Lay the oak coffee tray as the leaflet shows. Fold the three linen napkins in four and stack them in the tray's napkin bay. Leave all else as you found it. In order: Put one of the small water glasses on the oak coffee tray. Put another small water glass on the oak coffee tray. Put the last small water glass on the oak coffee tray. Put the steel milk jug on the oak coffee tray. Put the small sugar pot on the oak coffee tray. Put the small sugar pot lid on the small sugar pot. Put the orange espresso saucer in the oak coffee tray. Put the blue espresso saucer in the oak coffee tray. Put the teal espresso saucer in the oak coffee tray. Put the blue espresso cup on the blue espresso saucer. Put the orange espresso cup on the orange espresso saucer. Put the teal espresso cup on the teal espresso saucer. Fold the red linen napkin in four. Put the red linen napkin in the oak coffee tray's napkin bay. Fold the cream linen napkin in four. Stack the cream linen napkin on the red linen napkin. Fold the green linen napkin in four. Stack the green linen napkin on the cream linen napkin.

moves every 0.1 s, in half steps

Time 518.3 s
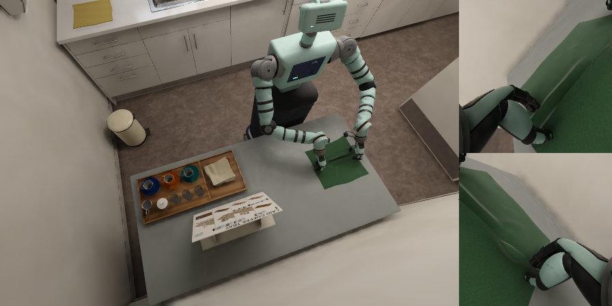C567 R629804355501600499529499404013t513529604i517552605m504557605e550759398 L687804374500600499471500596041t513489604i518437605m503433605e705754466

R495504507i500496500m500496500 L497504507t500496500i500505500m500505500
R494506509t500503501i500494500m500495500 L499504508t501496500i500505500m500504500
R497504507t500503500i500494500m500495500 L499502508t501496500i500505500m500504500
R497504507t499503500i500495500m500495500 L499502508t500496500i500505500m500504500
R497504507t500504500i500493499m500495500 L499502508t500496500i500505500m500504500
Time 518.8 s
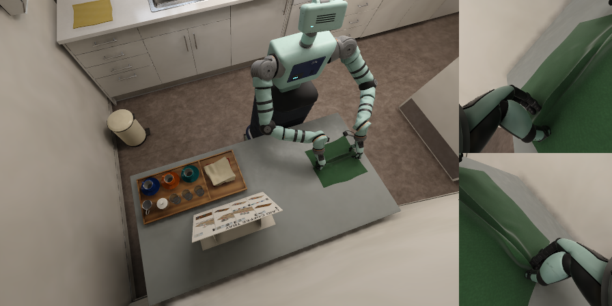C567 R629804357501600499529499404004t513532605i517546606m504551606e549760399 L686804375500600500471500596029t513483604i518443605m504440605e705754467

R497504507t500505500i500498500m500494500 L496504509t500496500i500505500m500504500
R497504507i500499499m500494499 L497504507t500496500i500505500m500504500
R497504507t500501499m500493499 L499502508t500496500i500505500m500504500
R495504507t501505499i500495499m500497499 L499502508t500496500i500505500m500504500
R495504507t502515494i499487496m500495497 L497504507t500496500i500505500m500504500
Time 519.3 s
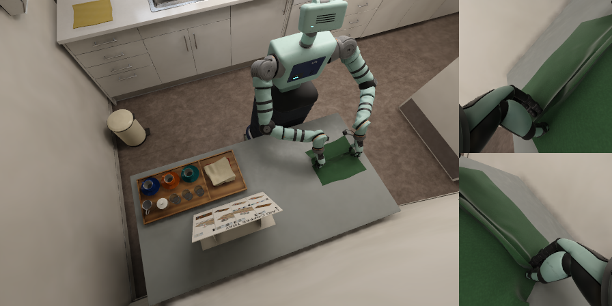C567 R628804358501600499529499404001t512533605i518547606m503546606e548760399 L686804377499600500471500596016t513477604i518451605m504446605e706754469

R497504507t503525489i498481493m500493496 L496504509t500496500i500505500m500504500
R497504507t504530485i498479490m501491495 Lt500496500i500505500m500504500
R497502507m501490495 L499502506t500496500i500505500m500504500
Ri497479490 L499504506t500496500i500505499m500504500
R498504502 Lt500495500i500506498m500504500
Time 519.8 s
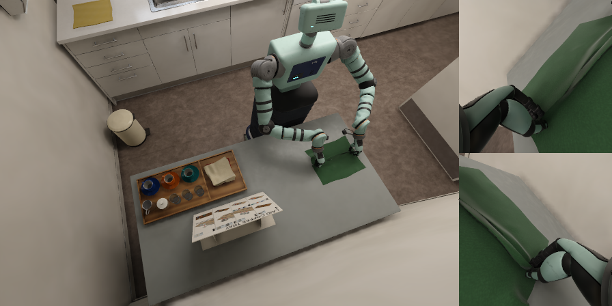C567 R628804360501600499529499404000t512534605i518545606m504547606e548761400 L686804378499600500471500596007t513473605i518456606m504451605e706754470

Lt500495500i500502500m500504501
Lt500499500m500504501
Lm500505500
Lm500506499
Lm500506499
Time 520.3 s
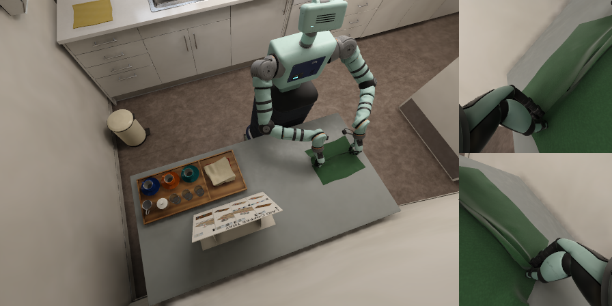C567 R628804360501600499529499404000t512534605i518545606m504547606e548761400 L686804378499600500471500596004t513473605i518457606m503456606e706754470

Lm500506499
Lt500487496i499507497m500503498
Lt502477492i498514494m501506496
Lt503469486i498519490m501508494
Li497518491
hold
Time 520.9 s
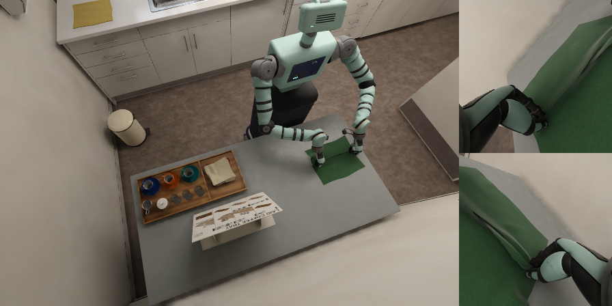C567 R628804360501600499529499404000t512534605i518545606m504547606e548761400 L686804378499600500471500596001t514472605i518459605m504457605e706754470

hold
Lt502471487
Lm500510495
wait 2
Li497517491
Rt503526488i498482492m500492496 L500504500t502474489i498513493m500507496
R500504498t501506497i499500499m499505500 L500504498t500493498i499495501m499491501
R501504496t500480500i500521500m499522500 L501506496t499519501i500470502m499473501
R499504494t501471500i500528500m500526500 L501504494t499530500i500463501m499464500
